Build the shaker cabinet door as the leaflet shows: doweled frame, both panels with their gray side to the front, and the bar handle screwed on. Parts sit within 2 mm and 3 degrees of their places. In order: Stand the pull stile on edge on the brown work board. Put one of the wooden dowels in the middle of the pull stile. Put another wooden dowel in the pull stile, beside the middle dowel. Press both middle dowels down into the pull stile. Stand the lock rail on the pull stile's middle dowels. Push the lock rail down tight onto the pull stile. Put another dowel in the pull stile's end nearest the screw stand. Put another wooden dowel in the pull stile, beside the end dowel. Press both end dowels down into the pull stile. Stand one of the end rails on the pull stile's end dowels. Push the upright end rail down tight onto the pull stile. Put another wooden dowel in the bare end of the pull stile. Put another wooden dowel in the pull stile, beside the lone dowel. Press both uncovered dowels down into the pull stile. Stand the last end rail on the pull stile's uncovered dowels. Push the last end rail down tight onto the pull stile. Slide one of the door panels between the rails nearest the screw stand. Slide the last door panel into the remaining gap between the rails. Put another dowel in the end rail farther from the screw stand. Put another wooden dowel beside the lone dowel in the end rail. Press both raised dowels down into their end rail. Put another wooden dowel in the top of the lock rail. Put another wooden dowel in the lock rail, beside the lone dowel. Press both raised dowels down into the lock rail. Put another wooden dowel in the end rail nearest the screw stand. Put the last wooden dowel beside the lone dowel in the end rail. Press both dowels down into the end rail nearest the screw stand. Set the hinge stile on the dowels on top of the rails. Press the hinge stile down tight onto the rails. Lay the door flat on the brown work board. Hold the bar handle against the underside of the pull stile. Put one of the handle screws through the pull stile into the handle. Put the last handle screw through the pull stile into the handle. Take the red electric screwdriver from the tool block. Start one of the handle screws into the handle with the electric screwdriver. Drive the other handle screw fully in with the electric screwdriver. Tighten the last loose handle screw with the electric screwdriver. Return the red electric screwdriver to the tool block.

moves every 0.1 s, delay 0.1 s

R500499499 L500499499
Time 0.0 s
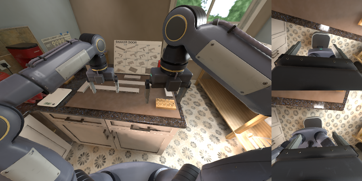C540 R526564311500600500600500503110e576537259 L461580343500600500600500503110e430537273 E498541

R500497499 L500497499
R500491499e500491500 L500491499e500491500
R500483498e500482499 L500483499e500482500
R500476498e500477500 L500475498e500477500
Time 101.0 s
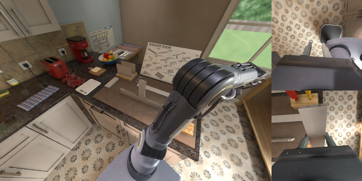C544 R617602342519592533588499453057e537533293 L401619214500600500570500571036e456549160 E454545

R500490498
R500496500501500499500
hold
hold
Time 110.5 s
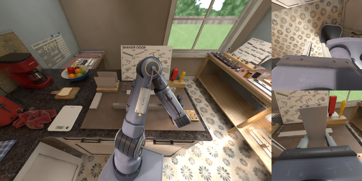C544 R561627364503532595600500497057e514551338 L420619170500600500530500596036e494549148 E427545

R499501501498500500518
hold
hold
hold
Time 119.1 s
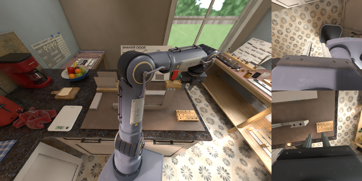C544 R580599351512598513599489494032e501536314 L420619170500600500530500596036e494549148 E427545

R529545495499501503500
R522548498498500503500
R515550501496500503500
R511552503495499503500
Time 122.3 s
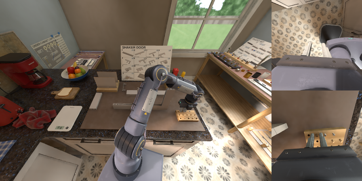C544 R595659352500600500600500497018e526566346 L420619170500600500530500596036e494549148 E427545

R499499499
hold
hold
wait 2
R499492500
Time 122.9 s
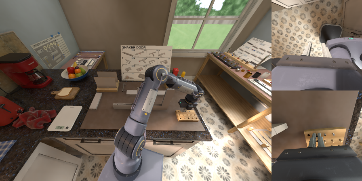C544 R595659352500600500600500497006e526566346 L420619170500600500530500596036e494549148 E427545

R499483499
R497474496
R494471489500499500500
R486474475500498501500
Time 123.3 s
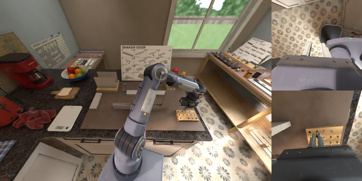C544 R595652351500600501600500497006e524563344 L420619170500600500530500596036e494549148 E427545

R477478463500496502500
R469479459500496502500
R464477463499497502500
R459474469498498501500
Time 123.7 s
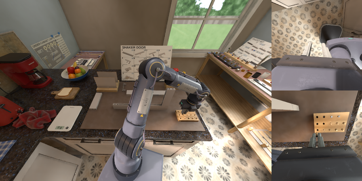C544 R585643337498600501600502502006e517552336 L420619170500600500530500596036e494549148 E427545

R456472476497499501500
R452471483497500502500
R452472489497500502500
R450472495497501502500
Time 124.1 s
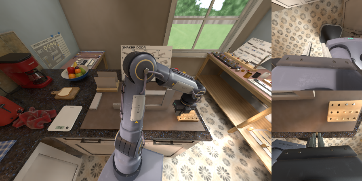C544 R567631328497600498600504503006e503538318 L420619170500600500530500596036e494549148 E427545

R449473500497502501500e476486437
R449475505497502501500e479493448
R449476509497502501500e481497457
R448478512497502501500e485500464
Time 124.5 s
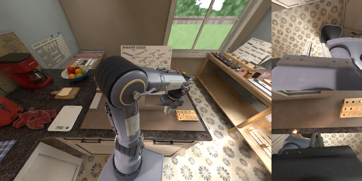C544 R546621329496600494600505501006e492531292 L420619170500600500530500596036e494549148 E427545

R448480514497503501500e489501472
R448483517498503501500e492502479
R448486519498503501500e495502486
R447489521e498501492
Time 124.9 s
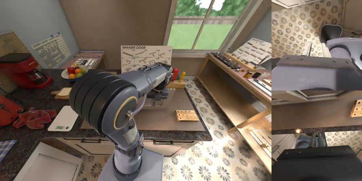C544 R525613335495599491600505497006e487531279 L420619170500600500530500596036e494549148 E427545

R446491523499502500500
R447496524499503500500
R447500524
R447505525500502501500
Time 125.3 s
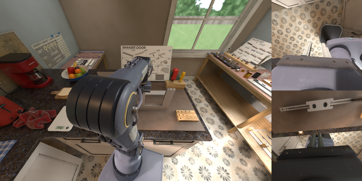C544 R503610344496599489600504494006e487532277 L420619170500600500530500596036e494549148 E427545

R447509526501501500500e507498521
R450515525502501500500e506499526
R451520525502500500500
R454526523503500500500
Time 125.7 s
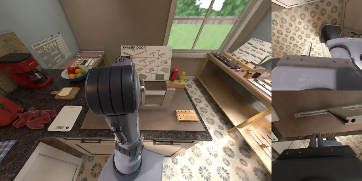C544 R483615354497599490600502492006e490531285 L420619170500600500530500596036e494549148 E427545

R456531522504499499500
R459537519505499499500
R464540517505498500500
R470541513505498500500
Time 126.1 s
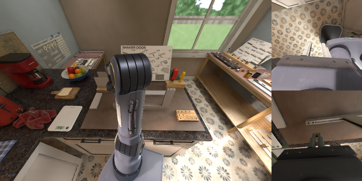C544 R466629362500600495600500494006e497532302 L420619170500600500530500596036e494549148 E427545

R476537510504498500500
R484530506
R492522502
R497512500501500501500
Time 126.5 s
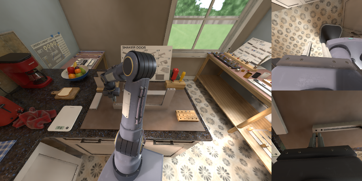C544 R458643366500600499600500496006e503539321 L420619170500600500530500596036e494549148 E427545

hold
R500499500
hold
hold
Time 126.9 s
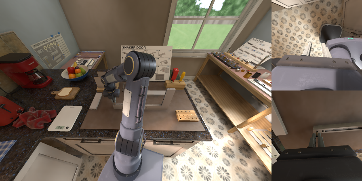C544 R457645366500600500600500497006e504540323 L420619170500600500530500596036e494549148 E427545

hold
R501500500
hold
R501500500
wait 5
R501503500501500499500
R500506500502500499500
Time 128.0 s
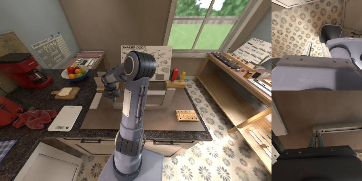C544 R458645366500600500600500497006e504540323 L420619170500600500530500596036e494549148 E427545

R500509500
R500510500501500500510
R501509500500500500508
R501507499
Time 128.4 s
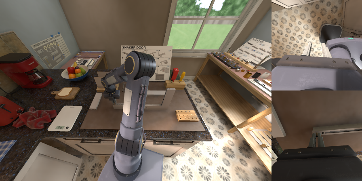C544 R457648367501600502600499497006e504541326 L420619170500600500530500596036e494549148 E427545

hold
hold
R500499500
hold
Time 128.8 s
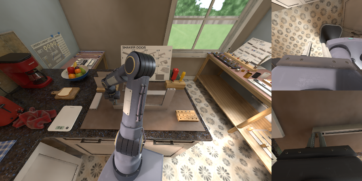C544 R458650366501600501600499497014e504542327 L420619170500600500530500596036e494549148 E427545

hold
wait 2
R500492500
R501482501501500500500
R506469506503499497500
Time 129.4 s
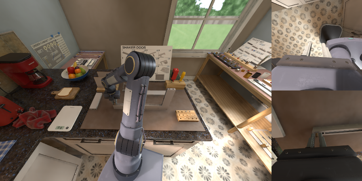C544 R458648367501600501600500497014e504542326 L420619170500600500530500596036e494549148 E427545

R512460512506498494500
R519455518509498491500
R526452522511498489504
R530454521511499489500e488489466
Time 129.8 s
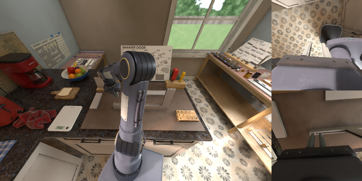C544 R464631372510599511600490498014e501536314 L420619170500600500530500596036e494549148 E427545

R533453519511499489500
R536456514510499490500
R538456511509499492500
R541457508508500493500
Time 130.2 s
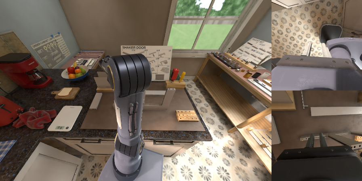C544 R478613379524594526597476498018e496532299 L420619170500600500530500596036e494549148 E427545

R543458505508501493500
R544462502508501494500
R545464500507501495500
R548466497506501496500e492502476
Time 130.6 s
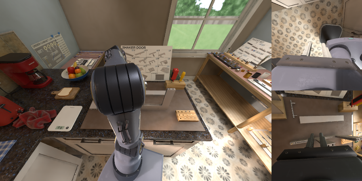C544 R495596381531588536595469494018e492531286 L420619170500600500530500596036e494549148 E427545

R549468495505501497500
R551471493505502497500
R550476491504502498500
R551480488503502499500
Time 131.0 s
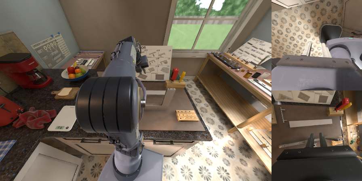C544 R516583379536584542593465490018e490532277 L420619170500600500530500596036e494549148 E427545

R552483487
R552488485501501501500
R552494483500502502500e505500499
R553499481499502502500e506499502
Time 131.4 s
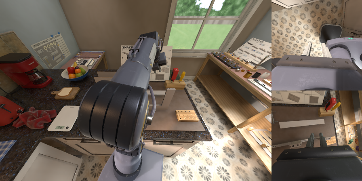C544 R537577372535583543593467488018e492532273 L420619170500600500530500596036e494549148 E427545

R552505480498502503500e509499506
R550512480497501504500
R549519478496501505500
R545525478494501505500
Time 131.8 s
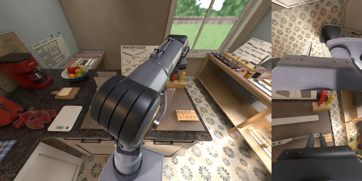C544 R559580364531586540595472487018e496532275 L420619170500600500530500596036e494549148 E427545

R542530478494501505500
R537536479493501506500
R534539479492500506500
R528538483493500505500
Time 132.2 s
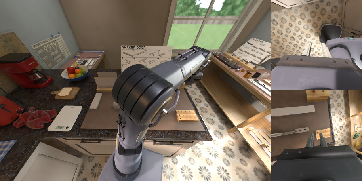C544 R576594354523592531597479488018e503532283 L420619170500600500530500596036e494549148 E427545

R522536485494500504500e511503533
R519535486493500504500e512505531
R516534486493500504500e523506515
R515535487494499504500e535508496
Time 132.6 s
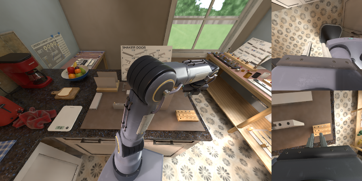C544 R585609348517596522598485491018e509533295 L420619170500600500530500596036e494549148 E427545

R515541486493499505500e542511490
R515549485492499506500
R513553486491499506500
R511553487490499505500
